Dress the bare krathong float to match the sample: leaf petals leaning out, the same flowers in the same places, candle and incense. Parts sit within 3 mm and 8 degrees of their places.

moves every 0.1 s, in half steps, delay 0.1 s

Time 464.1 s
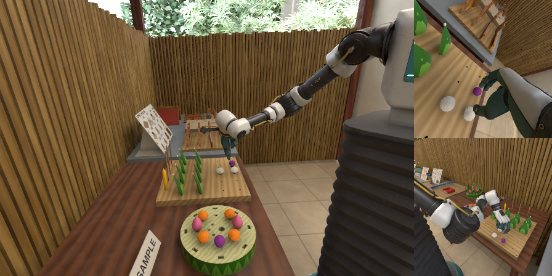C520 R522604478516599497505502600042t515518625i523575625m506575626r490540566l479539559e590543479

R525514537504514495500
R514518521
R508516509501502498500
R503510502
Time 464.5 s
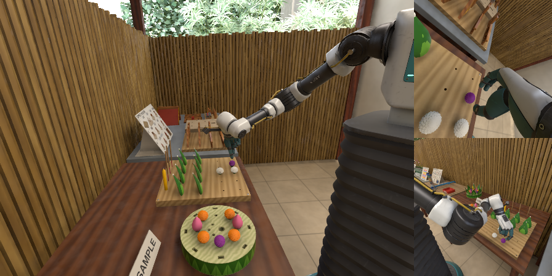C520 R526608484518598498512500599042t515518625i523575625m506575626r490540566l479539559e591541481

R501504498
hold
hold
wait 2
R500498497
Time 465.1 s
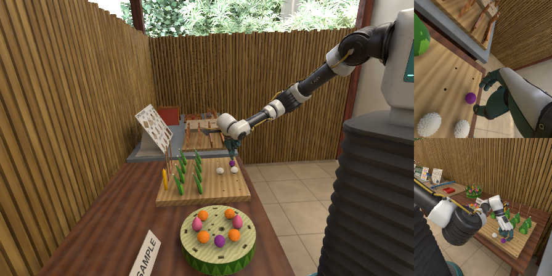C520 R526609484518598498512500599042t515518625i523575625m506575626r490540566l479539559e591542480

hold
R500496497
hold
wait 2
R500502497502502501500
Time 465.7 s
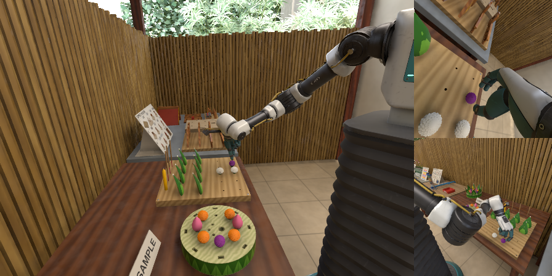C520 R526609484518598498512500599042t515518625i523575625m506575626r490540566l479539559e591543480

R500510497
R502520497
R501528498
R501532498
